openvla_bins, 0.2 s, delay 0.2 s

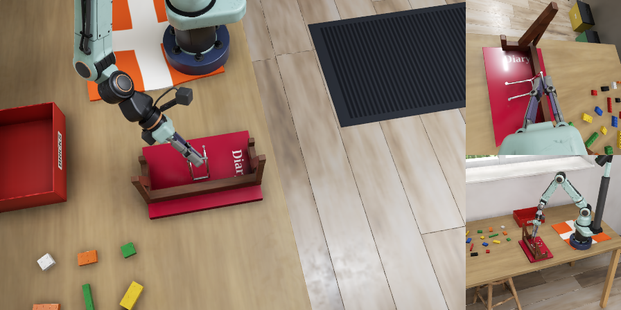R -75 4 787, 62 59 51, 17 54 -83, 5. Camera 858, 0 -40 -92

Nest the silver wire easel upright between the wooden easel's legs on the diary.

128 130 134 128 128 128 0
